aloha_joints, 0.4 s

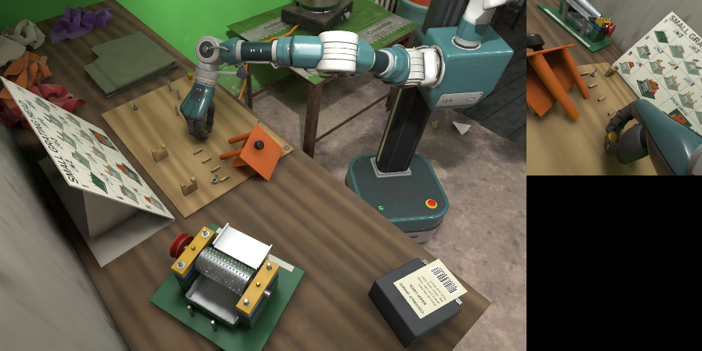R joints 137 47 80 62 88 76 97, 211 -783 832, 0 1 -100, 84 -55 0, 12, tips 16 31 124, 24 56 126, 6 60 125, -10 42 58, -22 41 53. Torso joints 397. Base. Camera 991 -667 1556, -64 4 -77, 8 100 -2
[2.392, 0.825, 1.392, 1.078, 1.534, 1.329, 1.689, 0.13, 0.016, 0.031, 0.124, 0.024, 0.056, 0.126, 0.006, 0.060, 0.125, -0.010, 0.042, 0.058, -0.022, 0.041, 0.053, 0.397, 0.000, 0.000, 0.000]

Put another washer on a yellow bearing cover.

[2.391, 0.825, 1.392, 1.078, 1.534, 1.329, 1.689, 0.16, 0.015, 0.029, 0.124, 0.024, 0.059, 0.126, 0.006, 0.062, 0.125, -0.010, 0.042, 0.058, -0.021, 0.041, 0.053, 0.397, 0.000, 0.000, 0.000]
